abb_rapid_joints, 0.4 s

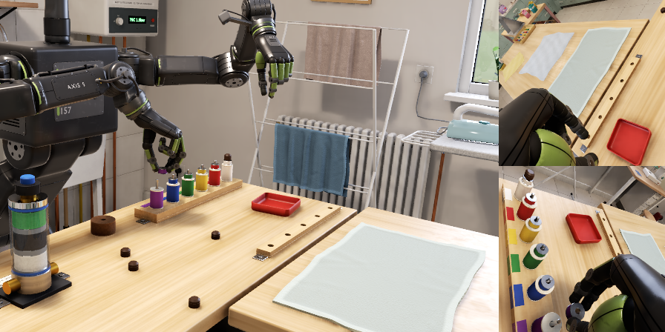R joints 89 43 -81 123 73 -65 34, 413 -46 123, 1 0 -100, 64 77 1, 13, tips 15 32 124, 24 61 125, 6 61 125, -10 42 56, -22 41 51. L joints 90 48 -52 95 82 -93 16, 520 221 283, 0 0 -100, -88 47 0, 8, tips 15 -30 125, 16 -64 126, 6 -43 74, -10 -40 66, -21 -39 59. Torso joints 387. Base. Camera 1220 -1014 476, -50 83 -26, 85 53 6
T_ROB_R: MoveAbsJ [88.6,42.5,-81.4,123.2,72.8,-65.3,34.0], vmax, fine, tool0;
T_ROB_R: g_MoveTo 13.4;
T_ROB_R: Set_thumb [15.2,32.5,124.1];
T_ROB_R: Set_index [24.3,60.8,125.4];
T_ROB_R: Set_middle [6.2,61.1,125.2];
T_ROB_R: Set_ring [-10.3,42.4,55.9];
T_ROB_R: Set_little [-21.8,41.5,50.8];
T_ROB_L: MoveAbsJ [90.0,47.5,-51.8,94.8,81.6,-92.6,15.9], vmax, fine, tool0;
T_ROB_L: g_MoveTo 8.3;
T_ROB_L: Set_thumb [15.0,-30.3,124.5];
T_ROB_L: Set_index [15.6,-64.1,126.0];
T_ROB_L: Set_middle [6.3,-43.0,73.7];
T_ROB_L: Set_ring [-10.1,-40.0,65.8];
T_ROB_L: Set_little [-21.1,-39.2,59.4];
Set_torso [387.0];
Set_base [0.0,0.0,0.0];

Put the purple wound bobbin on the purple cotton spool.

T_ROB_R: MoveAbsJ [87.9,43.7,-81.6,125.5,72.5,-65.5,34.4], vmax, fine, tool0;
T_ROB_R: g_MoveTo 0.6;
T_ROB_R: Set_thumb [16.0,44.1,120.5];
T_ROB_R: Set_index [22.9,54.4,123.7];
T_ROB_R: Set_middle [5.7,56.2,122.9];
T_ROB_R: Set_ring [-10.1,42.3,55.8];
T_ROB_R: Set_little [-21.3,41.0,51.7];
T_ROB_L: g_MoveTo 8.5;
T_ROB_L: Set_thumb [15.0,-30.3,124.7];
T_ROB_L: Set_index [15.3,-64.2,125.6];
T_ROB_L: Set_middle [6.2,-43.1,73.9];
T_ROB_L: Set_ring [-10.2,-39.8,65.7];
T_ROB_L: Set_little [-21.1,-39.2,58.7];
Set_base [0.0,0.1,0.0];
